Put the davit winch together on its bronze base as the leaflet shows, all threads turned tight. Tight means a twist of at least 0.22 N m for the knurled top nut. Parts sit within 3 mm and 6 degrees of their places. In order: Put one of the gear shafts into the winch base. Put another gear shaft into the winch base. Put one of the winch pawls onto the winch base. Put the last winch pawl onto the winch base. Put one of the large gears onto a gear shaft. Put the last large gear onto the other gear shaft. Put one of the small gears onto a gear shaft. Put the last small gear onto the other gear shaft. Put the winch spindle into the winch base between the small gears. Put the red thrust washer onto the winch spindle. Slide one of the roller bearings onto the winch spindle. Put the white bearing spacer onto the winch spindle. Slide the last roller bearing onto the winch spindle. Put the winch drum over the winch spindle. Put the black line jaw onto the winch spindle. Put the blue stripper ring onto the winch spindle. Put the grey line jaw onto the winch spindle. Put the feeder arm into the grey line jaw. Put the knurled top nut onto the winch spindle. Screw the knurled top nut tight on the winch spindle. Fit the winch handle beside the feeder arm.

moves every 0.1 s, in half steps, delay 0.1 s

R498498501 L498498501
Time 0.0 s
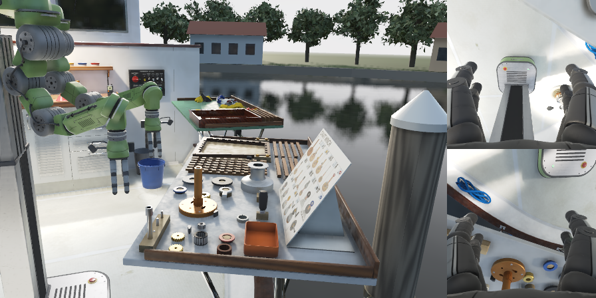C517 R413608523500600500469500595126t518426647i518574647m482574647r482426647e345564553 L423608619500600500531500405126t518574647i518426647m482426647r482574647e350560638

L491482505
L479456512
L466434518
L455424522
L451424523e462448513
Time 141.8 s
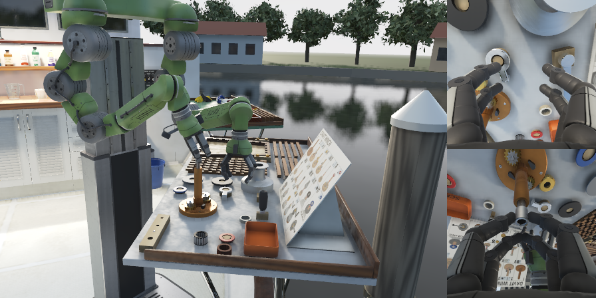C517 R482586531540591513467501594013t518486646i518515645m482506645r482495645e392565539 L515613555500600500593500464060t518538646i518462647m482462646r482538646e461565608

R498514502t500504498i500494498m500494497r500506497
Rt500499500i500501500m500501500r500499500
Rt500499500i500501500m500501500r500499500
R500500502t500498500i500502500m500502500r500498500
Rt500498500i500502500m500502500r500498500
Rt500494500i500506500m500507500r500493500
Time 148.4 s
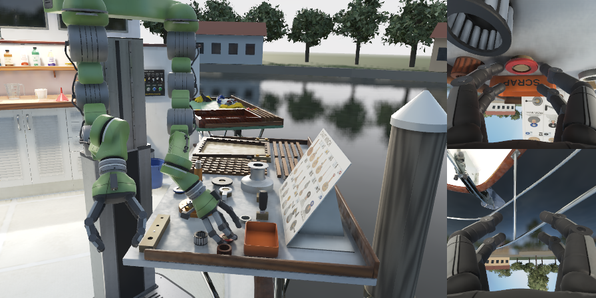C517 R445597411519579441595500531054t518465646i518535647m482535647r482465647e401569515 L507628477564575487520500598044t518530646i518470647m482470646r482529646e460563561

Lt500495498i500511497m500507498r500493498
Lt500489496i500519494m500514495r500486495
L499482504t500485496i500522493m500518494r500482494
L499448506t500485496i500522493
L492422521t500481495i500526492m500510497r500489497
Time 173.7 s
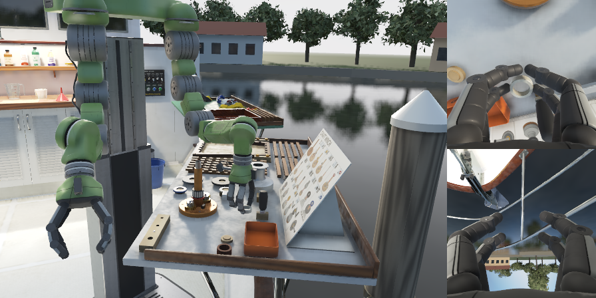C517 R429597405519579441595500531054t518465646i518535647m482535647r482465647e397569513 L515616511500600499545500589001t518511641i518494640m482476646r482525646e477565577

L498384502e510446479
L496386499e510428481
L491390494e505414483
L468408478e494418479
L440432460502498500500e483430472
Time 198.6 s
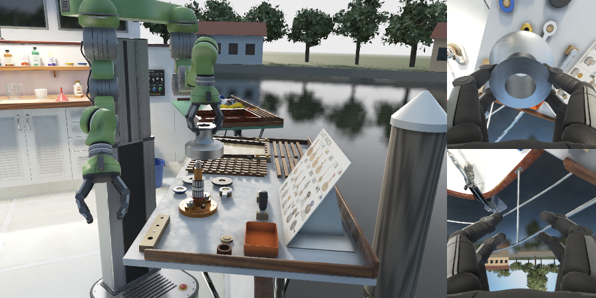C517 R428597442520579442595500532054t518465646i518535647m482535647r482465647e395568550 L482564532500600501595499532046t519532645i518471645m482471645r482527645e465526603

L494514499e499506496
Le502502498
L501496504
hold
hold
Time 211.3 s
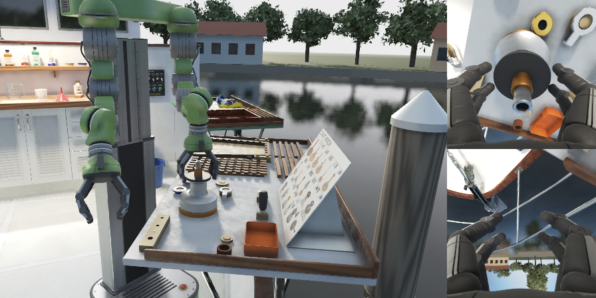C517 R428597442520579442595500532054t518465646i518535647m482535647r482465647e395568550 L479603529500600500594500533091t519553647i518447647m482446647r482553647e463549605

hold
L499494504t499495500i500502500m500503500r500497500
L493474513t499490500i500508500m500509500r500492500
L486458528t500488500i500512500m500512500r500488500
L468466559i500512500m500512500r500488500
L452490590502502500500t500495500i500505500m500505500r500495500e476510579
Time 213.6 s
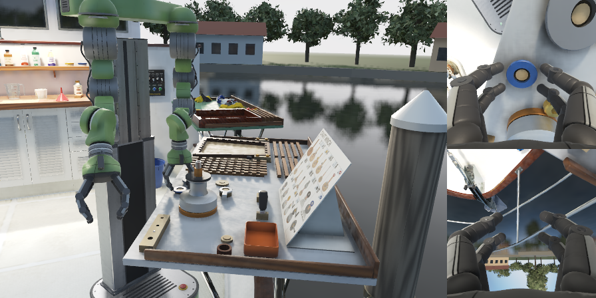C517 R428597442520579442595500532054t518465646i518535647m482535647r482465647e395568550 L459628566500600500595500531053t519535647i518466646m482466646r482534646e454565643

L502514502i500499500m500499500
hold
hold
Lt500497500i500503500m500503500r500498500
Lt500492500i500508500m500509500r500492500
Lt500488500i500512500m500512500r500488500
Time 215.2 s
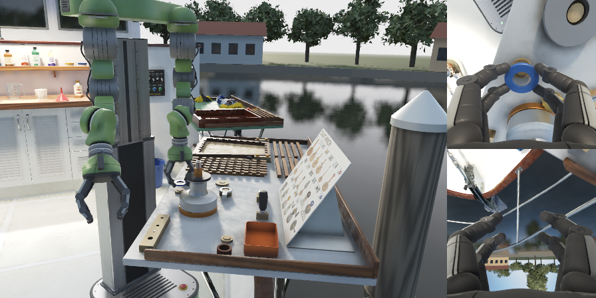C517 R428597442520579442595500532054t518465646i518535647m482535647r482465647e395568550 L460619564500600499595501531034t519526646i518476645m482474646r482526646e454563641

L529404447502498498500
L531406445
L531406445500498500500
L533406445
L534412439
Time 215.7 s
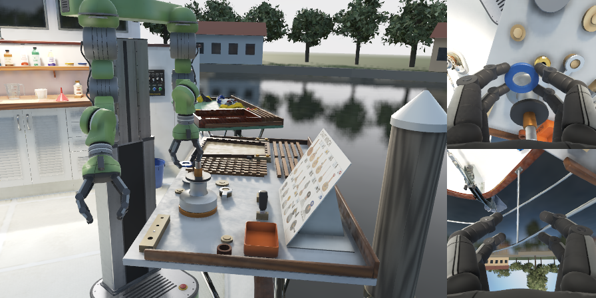C517 R428597442520579442595500532054t518465646i518535647m482535647r482465647e395568550 L468594549500600500595500532034t519526646i518476645m482474646r482526646e457550624

L537424434500498498500
L541452426
L543480425
L534502443
L518514471
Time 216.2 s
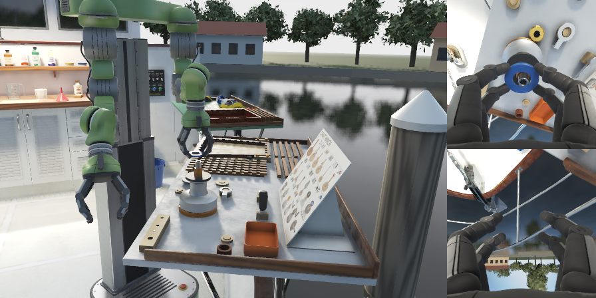C517 R428597442520579442595500532054t518465646i518535647m482535647r482465647e395568550 L478584532500600501594499533034t519526646i518476645m482474646r482526646e462541607

L505514493
hold
hold
hold
L500506502
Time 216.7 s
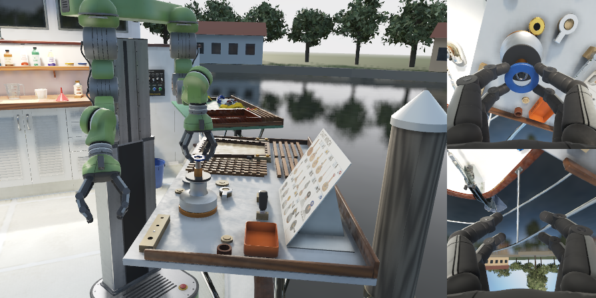C517 R428597442520579442595500532054t518465646i518535647m482535647r482465647e395568550 L479586530500600500594500533034t519526646i518476645m482474646r482526646e463541603

L502514502
L501530504
L499544504
L499538504
L499524504
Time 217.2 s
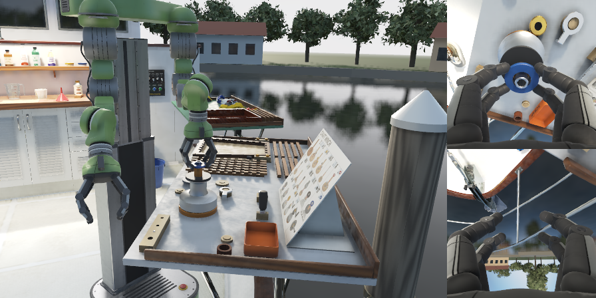C517 R428597442520579442595500532054t518465646i518535647m482535647r482465647e395568550 L479594530500600501594499533034t519526646i518476645m482474646r482526646e463546604

L499522504
L499528504
L499524504
L501514504
hold
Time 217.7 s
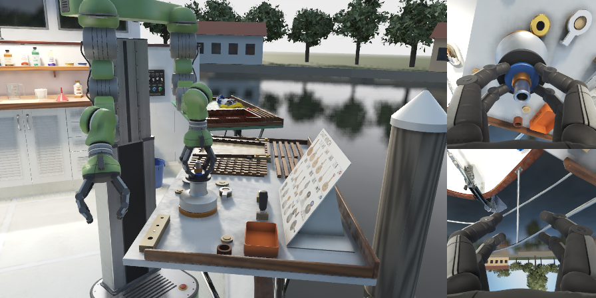C517 R428597442520579442595500532054t518465646i518535647m482535647r482465647e395568550 L479599530500600500594499533034t519526646i518475645m482474646r482526646e463548604

L499502504
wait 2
Lt499489496i501514496m501516495r501484495
Lt500496499i500505499m500506499r500495499
Lt500501500i500499500m500499500r500501500
Lt500501500i500499500m500499500r500501500
Lt500502500i500498500m500498500r500501500
Lt500502500i500498500m500498500r500502500
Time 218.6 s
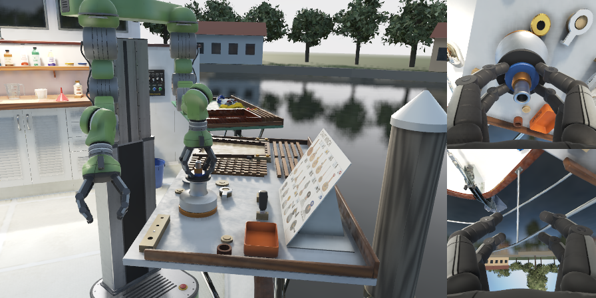C517 R428597442520579442595500532054t518465646i518535647m482535647r482465647e395568550 L479599530500600500594500533039t519528646i518474646m482473646r482528646e463549605

Lt500506500i500493500m500494500r500506500
Lt499507501i500491501m500492501r500507501
Lt499507500i500491501m500491501r500508501
Lt499505500i500492501m500492501r500507501
Lt500501500i500494501m500494501
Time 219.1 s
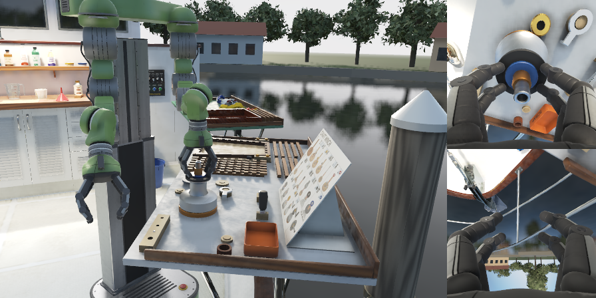C517 R428597442520579442595500532054t518465646i518535647m482535647r482465647e395568550 L479599530500600500594500533055t518536646i518466646m482465646r482535646e463549604

Lt500498500i500495501
R505496505t500497500i500503500m500503500r500497500
R527490520502500500500t500492500i500508500m500509500r500491500
R552486539506500501500t500486500i500514500m500514500r500486500
R575494553507500503500t500483500i500517500m500517500r500483500 Li500498500m500499500r500501500
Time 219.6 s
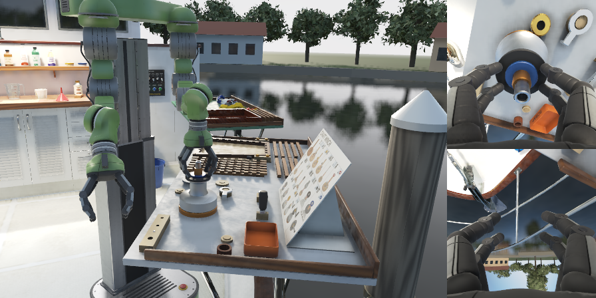C517 R433595446520580443595500532068t518457646i518542647m482542647r482458647e397568551 L479599530500600500594500533055t518535646i518464647m482463647r482537647e463549604

R590506562509500504500t500487501i500514500m500514500r500486500 L501500506t500502500i500497500m500497500r500502500
R595514566510500502500t500493500 L494486519
R595512566510500502500 L487470536r500501500
R593510567510500502500 L483472568i500501500m500501500r500498500e488496559
R592510569510500502500 L492482594i500502500m500502500
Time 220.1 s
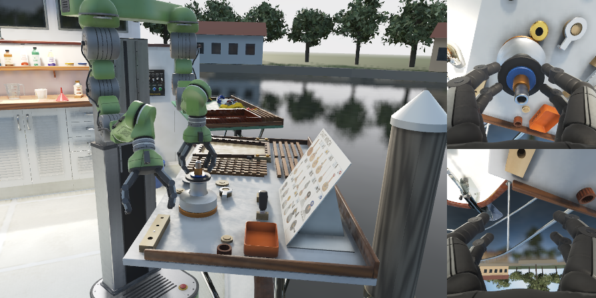C517 R457599462517585450595500532094t518445647i518555647m482556647r482445647e403567554 L477595536501600500594500533059t518536646i518461647m482461647r482538647e461548611

R592510569510500502500 L525488601m500503500
R595510567512498502500 L562484590i500502500m500502500
R596512564512498502500 L585482576
R596514562511500504500 L592482571
R596514564509500504500 L592484571
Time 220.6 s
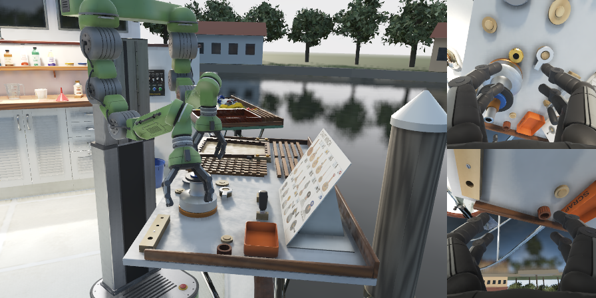C517 R481602479514590458595500532095t518445646i518555647m482556647r482444647e415564554 L491591558500600499594500533057t518537646i518463647m482463647r482537647e463548628

R593512565510500502500 L590482573
R588508570510500500500 L587480574e516490523
R583508575512498502500 L587480574e520498514
R575508586512498502500e549476510 L589482575e524498511
R563506594512500502500 L590482573e527496505
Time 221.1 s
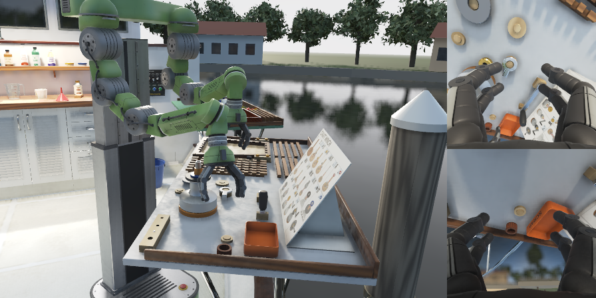C517 R502605496511593465595500532095t518445646i518555647m482556647r482444647e427561554 L512588575500600499594500533057t518537646i518463647m482463647r482537647e465547633

R549502601510500502500 L585482567e530492504
R534502607512500502500 L574488561
R526498609512500502500 L551498543
R521498612512500502500 L526512525
R515500613512500502500 L506512509
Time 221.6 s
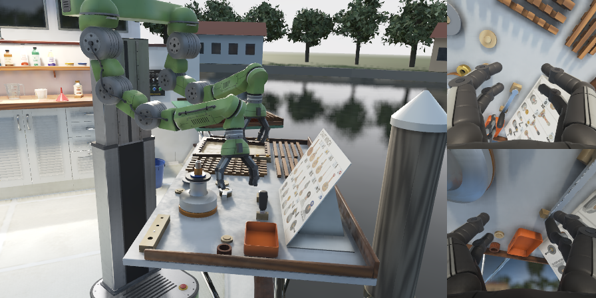C517 R514606527508596475595500531095t518445646i518555647m482556647r482444647e434557563 L531586590500600500594500533057t518537646i518463647m482463647r482537647e472546635

R505502611512500502500
R487506609512500502500
R469508606512500502500
R449514596511498504500
R432516587511500504500
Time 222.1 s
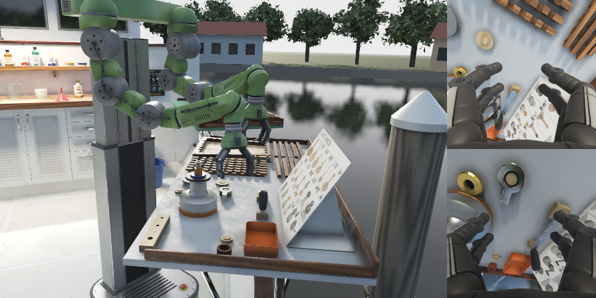C517 R509608555506598484595500532095t518445646i518556647m482556647r482444647e429560572 L531587591500600500594500533057t518537646i518463647m482463647r482537647e472546636

R419520580511500504500
R416520577509500504500 L498498500
R414520575509500504500
R414520575511500504500
R414522575511500504500
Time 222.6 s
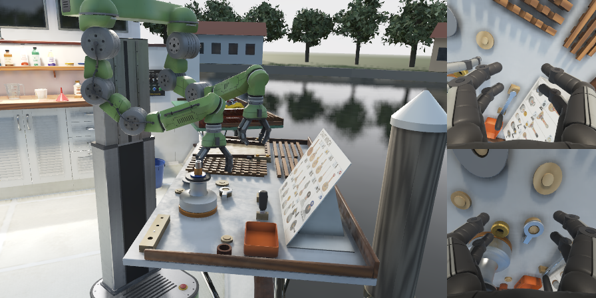C517 R490612573503600491595500531095t518445646i518556647m482556647r482444647e414566576 L531587591500600500594500533057t518537646i518463647m482463647r482537647e472546635

R416524573511500504500
R421526568509500504500
R431526560509500504500
R454528538
R478530518
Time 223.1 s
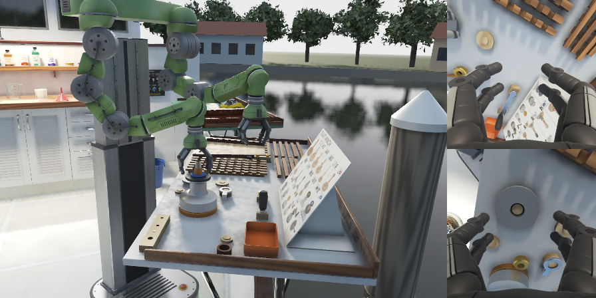C517 R470619591500600499595500531095t518445646i518556647m482556647r482444647e397571577 L531587591500600500594500533057t518537646i518463647m482463647r482537647e472546635

R493520505
hold
hold
hold
hold
hold
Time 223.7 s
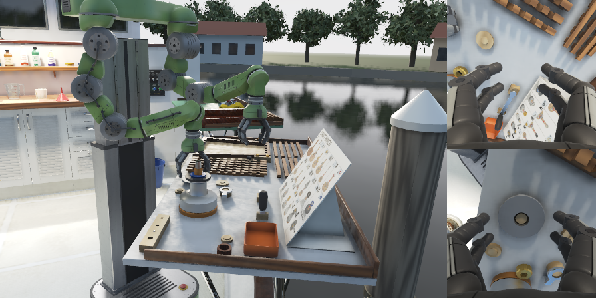C517 R469622592500600500595500531095t518445646i518556647m482556647r482444647e394572577 L531587590500600500594500533057t518537646i518463647m482463647r482537647e472546635

R496500499 L496500499
L494500499
R496500499
hold
L498498502
hold
R498510502t500503500m500499500r500501500
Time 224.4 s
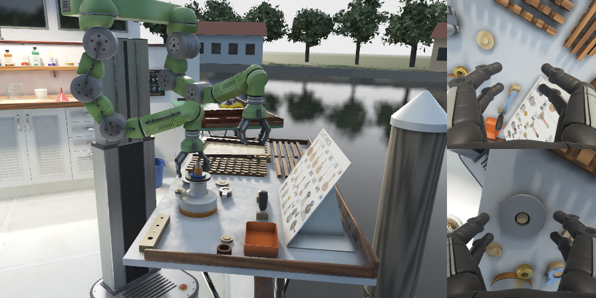C517 R469622592500600500595500531095t518445646i518556647m482556647r482444647e394572577 L531587590500600500594500533057t518537646i518463647m482463647r482537647e472546635

R499526504t500507500i500494500m500493500r500507500
R499536504t500501500i500499500m500499500r500501500
R500532502t500502500i500497500m500497500r500503500
R498522502t500497500i500501500m500502500r500498500
R498510502
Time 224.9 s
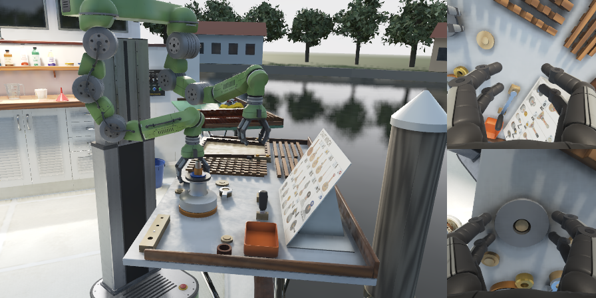C517 R469630592500600500595500531088t518448647i518553647m482552647r482448647e394574577 L531587590500600500594500533057t518537646i518463647m482463647r482537647e472546635

hold
hold
R498498500t500506500i500496500m500495500r500505500
Rt500512500i500490500m500489500r500510500
Rt500512500i500490500m500489500r500511500
Ri500490500m500490500r500510500
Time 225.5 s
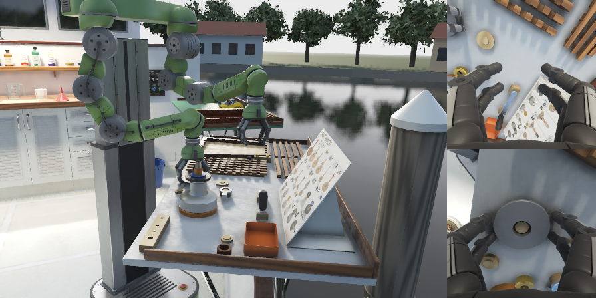C517 R469630592500600500595500531081t518452647i518550647m482549647r482451647e394574577 L531587590500600500594500533057t518537646i518463647m482463647r482537647e472546635

Rt500499500i500495500m500494500r500505500
Rt500508499i500482498m500481498r500517498
Rt500517498i500470495m500470495r500529495
Rt500520498i500469495m500469495r500531495
R498480500i500471496r500531495
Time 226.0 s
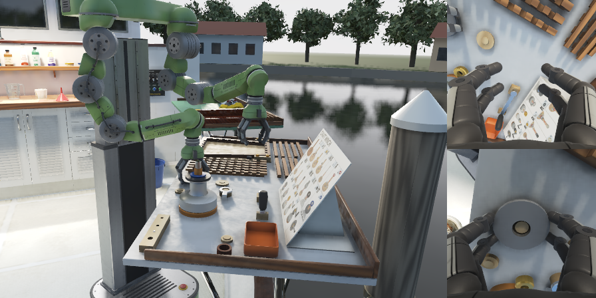C517 R469630592500600500595500531074t519454647i518545647m482545646r482454647e394574577 L531587590500600500594500533057t518537646i518463647m482463647r482537647e472546635

R499448496
R503424476e508474500
R507418444
R510422418
R512424409
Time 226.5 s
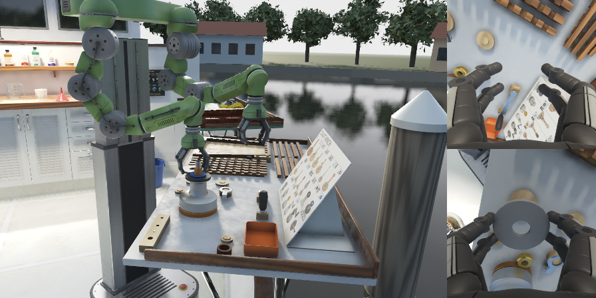C517 R471613582500600500595499531074t519455647i518545647m482545646r482454647e396569576 L531587590500600500594500533057t518537646i518463647m482463647r482537647e472546635

R512426407
R512426407500498500500e529448487
R512426407e527434485
R512426407e528424481
R510428406e533430478
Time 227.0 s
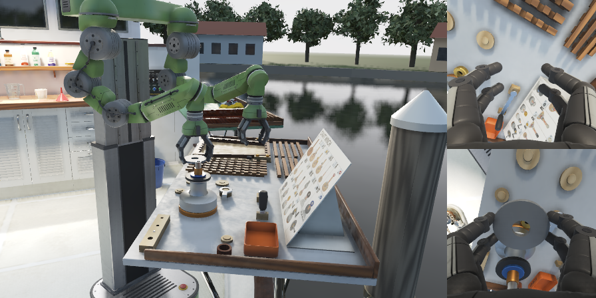C517 R475594558500600501595499532074t519455647i518545647m482545646r482454647e402554573 L531587590500600500594500533057t518537646i518463647m482463647r482537647e472546635

R511434404
R513450401498498502500
R514472397
R511494414
R506510446
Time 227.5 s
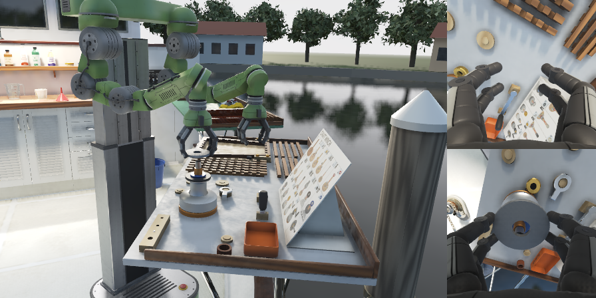C517 R478584535499600501594500533074t519455647i518545647m482544646r482454647e411544566 L531587590500600500594500533057t518537646i518463647m482463647r482537647e472546635

R503514476e506504491
R499508494
hold
R497498504498500498500
hold
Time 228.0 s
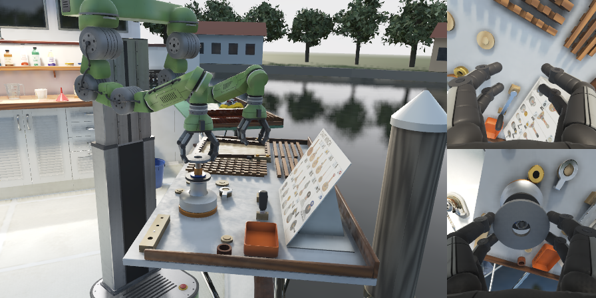C517 R479586530500600500594500533074t519455647i518545647m482544646r482454647e413544563 L530587590500600500594500533057t518537646i518463647m482463647r482537647e472546636

hold
hold
R498504500
R500512502
R500530502
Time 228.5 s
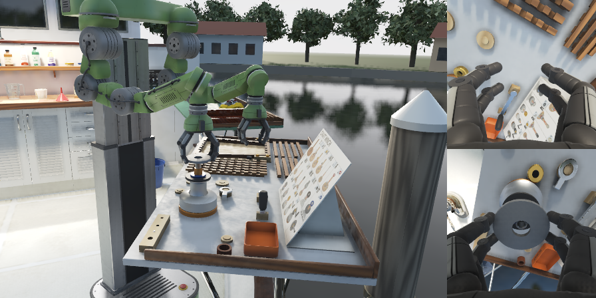C517 R479587529500600500594500533074t519455647i518545647m482545646r482454647e413546563 L531587590500600500594500533057t518537646i518463647m482463647r482537647e472546635

R498542502
R498536502
R498522500
R498522500
R498528502
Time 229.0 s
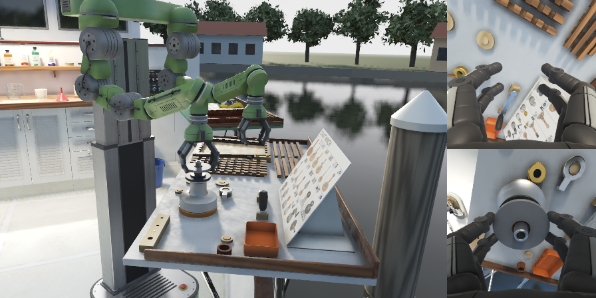C517 R479595529500600500594500533074t519455647i518545647m482544646r482454647e412551563 L530587590500600500594500533057t518537646i518463647m482463647r482537647e472546635

R500526502
R498514502
R498506500
hold
hold
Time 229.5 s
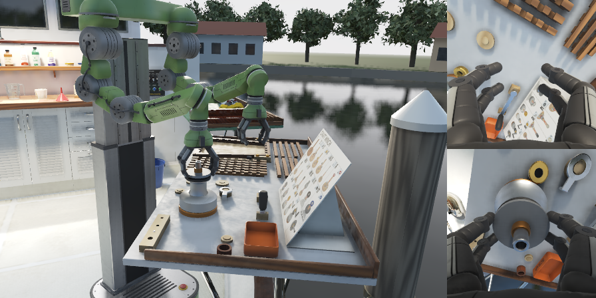C517 R479599529500600500594500533074t519455647i518545647m482544646r482454647e412553564 L530587590500600500594500533057t518537646i518463647m482463647r482537647e472546635

hold
Rt499514499i501478498m501478498r501524497 L483512482500508500500
Rt500505500i500493500m500492500r500508500 L464526464500516500500
Rt500499500i500501500m500501500r500499500 L449546449500522500500
Rt500499500i500501500m500501500r500499500 L444560442500524500500
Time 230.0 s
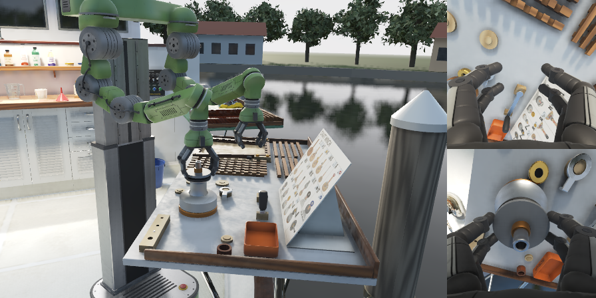C517 R479599529500600500594500533076t519453647i518546647m482545647r482453647e412553564 L525592584500600500597500524057t518537646i518463647m482463647r482537647e470550634

Rt500498500i500501500m500502500r500499500 L441566439500526500500
Rt500498500i500502500m500502500r500498500 L441566439498526500500
Rt500495500i500506500m500506500r500495500 L440568441498526500500
R498494502t499504500i500501500m500497500r500502500 L442568442498526502500
R498468502t499511500m500490500r500509500 L445562446498524502500
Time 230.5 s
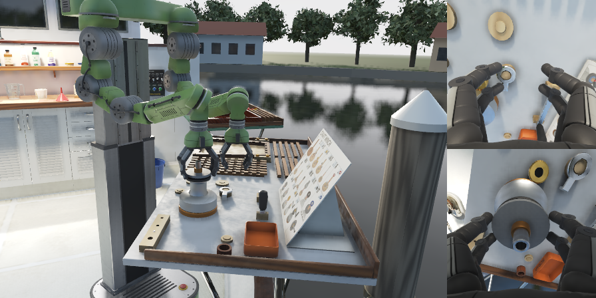C517 R479599529500600500594500533085t519450647i518550647m482549647r482449647e412553564 L510610568500600501600500501057t518537646i518463647m482463647r482537647e467559631

R495446495t499514500i500501500m500488500r500512500 L452556454498522500500
R487448463t500499500i500501500m500501500r500512500 L469546471498514500500
R477466428t500506499i500487499m500491499r500509499 L486534487498506500500
R465490408t500506499i500483499m500488499r500509499 L496518497
R455508406t500501500i500499500m500498500r500502500e499490465
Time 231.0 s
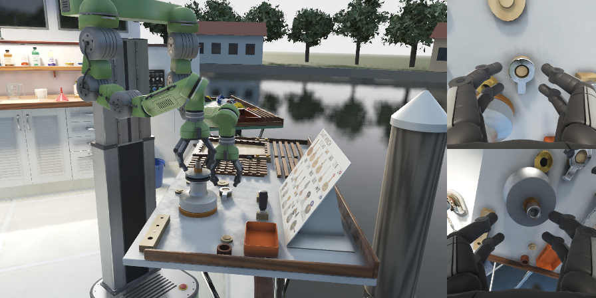C517 R475590517501600500594499533063t518461646i518540646m482536646r482465646e413547559 L503621561500600501599500490057t518537646i518463647m482463647r482537647e466562628

R440528419t500503500i500502500m500499500r500501500
R428544439t500503500i500498500
R418558462i500495500
R417562476i500495500
R422562483i500499500m500499500r500501500
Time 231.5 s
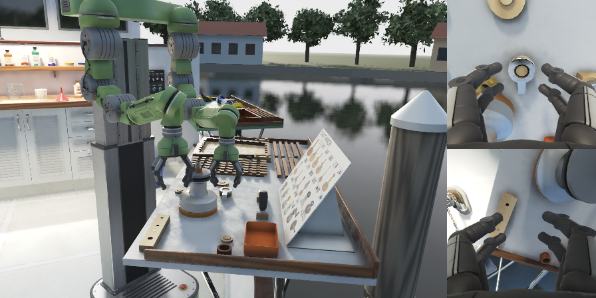C517 R457602501501600501594499533056t518465646i518538646m482535646r482466646e405552557 L503621561500600500599500490057t518537646i518463647m482463647r482537647e465562628

R434558485t500508499i500488498m500487498r500512498
R457546492t500500501i500498500m500499500r500499500
R480534498i500499501r500497501
R494518501t500496501i500503501m500506501
hold
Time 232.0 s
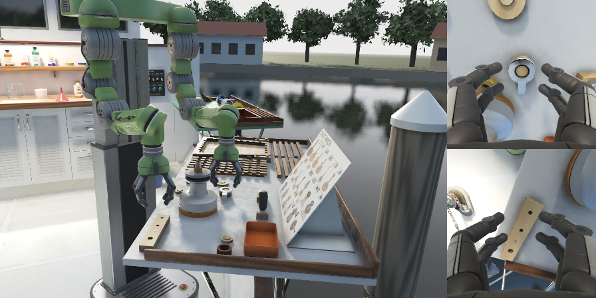C517 R447613499500600500594500533052t518466647i518534647m482533646r482467647e400557560 L503621561500600500599500490057t518537646i518463647m482463647r482537647e465562628

hold
hold
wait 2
R502498502
L502500502
hold
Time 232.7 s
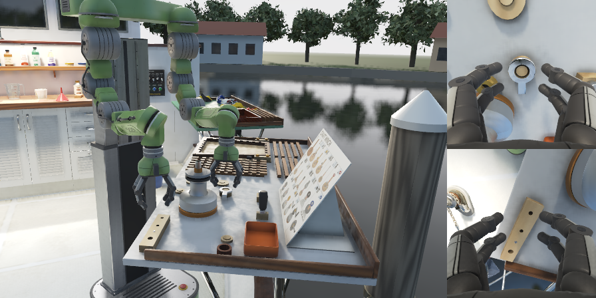C517 R448613499500600500594500533053t518466647i518534647m482534646r482466647e400557560 L503621561500600500599500490057t518537646i518463647m482463647r482537647e465562628

hold
hold
L500514502t500499500i500502500m500502500r500498500
L500528502500498502500t500493499i500510498m500510498r500490498
R500498502 L500532502t500498500i500503500m500503500r500497500
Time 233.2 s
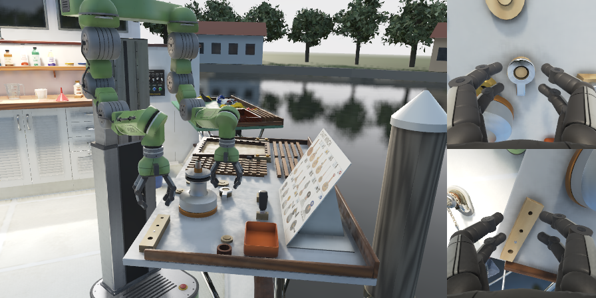C517 R448613499500600500594500533053t518466647i518534647m482534646r482466647e400557560 L504624561500600500600500490053t518535646i518466646m482466646r482534646e466563628

L500526502t500492499i500511498m500511498r500489498
Lt500502501i500496501m500496501r500503501
L500504502i500496501
Lr500506501
Lt500497500i500503500m500503500r500497500
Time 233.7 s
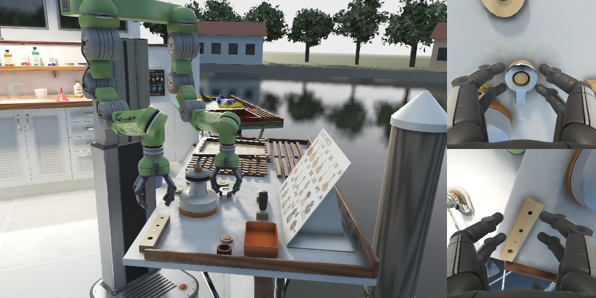C517 R448613499500600500594500533053t518466647i518534647m482534646r482466647e400557560 L504628561499600500600501491051t518534647i518467647m482466647r482533646e466564628

Lt500490500i500510500m500511500r500490500
Lt500488500i500512500m500512500r500488500
Lt500498500i500502500m500502500r500498500
Lt500495498i500508497m500508497r500492497
Lt500489496i500517494m500517494r500483494
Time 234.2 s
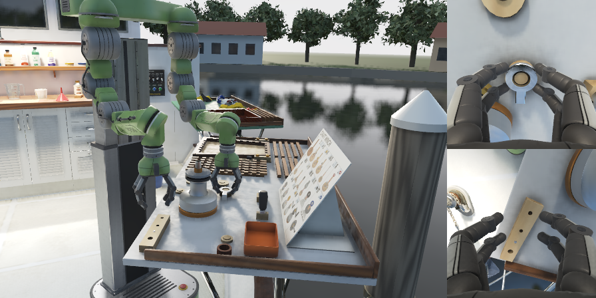C517 R448613499500600500594500533053t518466647i518534647m482534646r482466647e400557560 L504628561499600500600501491037t518526647i518474647m482473647r482527647e466564628

L498492502t500485494i500523492m500523492r500477492
L498462500500504500500t500486495i500521493m500521493
L499428496500510500500t500489497i500516495m500516495r500482495
L497406475500518500500t499492498i500514496m500514496r500485496e509458475
L494398456500526500500t499490497i500516495m500516495r500483495e515446456
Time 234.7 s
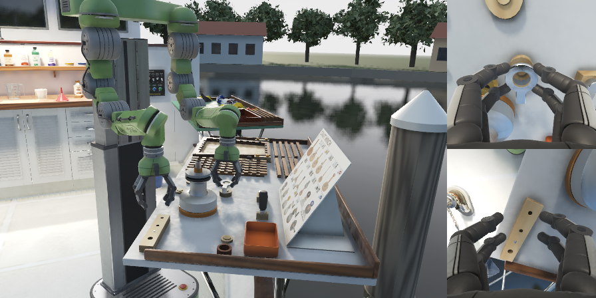C517 R448613499500600500594500533053t518466647i518534647m482534646r482466647e400557560 L503616559500600500599500484033t519524646i518476646m482476646r482525646e466560626

L495394440500528500500t499488496i500519494m500519494r500480493
L494398438500528500500t499487495i500520493m500520493r500479492
L488400437500528500500
L478406437500528500500
L451426439500528500500
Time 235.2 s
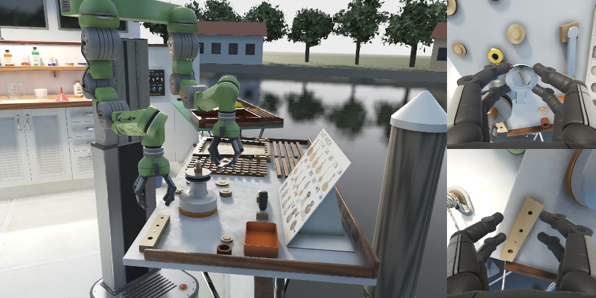C517 R448613499500600500594500533053t518466647i518534647m482534646r482466647e400557560 L502592544500600500592500462032t519524646i518476646m482476646r482525646e470548614

L423450444498528500500
L407474453498528500500
L407490464500526500500
L433508479500518500500
L463516489
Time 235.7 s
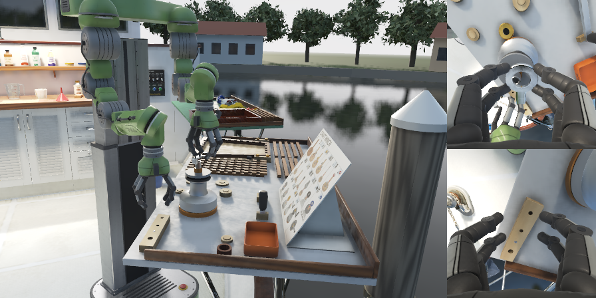C517 R448613499500600500594500533053t518466647i518534647m482534646r482466647e400557560 L482584531501600501580500441032t519524645i518476646m482476646r482525646e465539604

L486512497498502502500
hold
L501500504
R499498504
L499502504
